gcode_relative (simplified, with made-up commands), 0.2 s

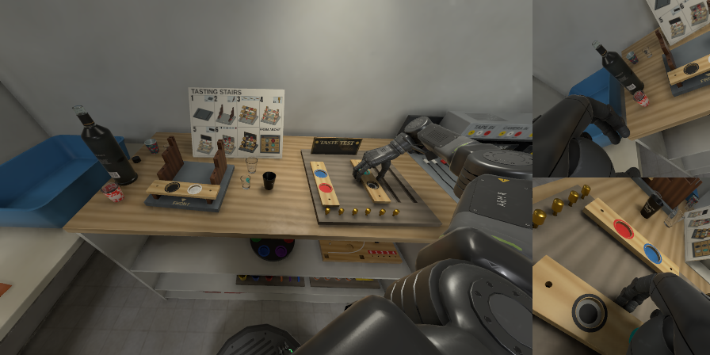R 346 -652 36, 0 0 -100, 48 88 0, 66, tips 15 6 125, 24 87 125, 6 87 125, -10 40 66, -22 39 59. L 402 299 308, 8 -3 -100, -96 26 -9, 36, tips 16 -21 124, 23 -72 125, 6 -72 126, -10 -40 66, -22 -39 60. Base. Head -29 40. Camera 88 -42 503, 64 -36 -67, -48 -88 2

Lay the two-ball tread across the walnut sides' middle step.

T1 G91 G1 X0.0 Y0.0 Z0.0 A0.0 B0.0 C0.0 S56.5
T1 M100 (thumb) -0.1 3.6 0.0
T1 M100 (index) 0.0 -3.6 0.0
T1 M100 (middle) 0.0 -3.7 0.0
T2 G91 G1 X0.0 Y0.0 Z0.0 A0.0 B0.0 C0.0 S36.4
